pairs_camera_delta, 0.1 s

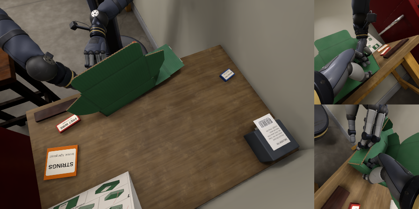R -243 -28 655, -1 64 77, 85 -40 35, 6, tips 12 36 125, 23 57 125, 6 57 123, -11 43 53, -23 42 50. L -256 -133 671, -2 91 42, -4 -42 91, 20, tips 15 -29 124, 23 -64 126, 6 -64 125, -10 -41 66, -21 -39 59. Base. Camera 631, 5 -39 -92

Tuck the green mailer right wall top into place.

R: position x=+0 y=+2 z=+4 rotation rx=+0.7 ry=-0.1 rz=+0.1 grip=-6 thumb thumb_x=+2 thumb_y=+7 thumb_z=-2 index index_x=+0 index_y=-1 index_z=+0 middle middle_x=-1 middle_y=-1 middle_z=+0 ring ring_x=+0 ring_y=+0 ring_z=+2 little little_x=+1 little_y=+0 little_z=+0 | L: position x=+0 y=+3 z=+1 rotation rx=+0.2 ry=-0.1 rz=+0.0 grip=+1 thumb thumb_x=+0 thumb_y=+0 thumb_z=+0 index index_x=+0 index_y=+0 index_z=+0 middle middle_x=+0 middle_y=-2 middle_z=+1 ring ring_x=+0 ring_y=+0 ring_z=+1 little little_x=+0 little_y=+0 little_z=+0 | base forward=+0 left=+0 turn_left=+0.0
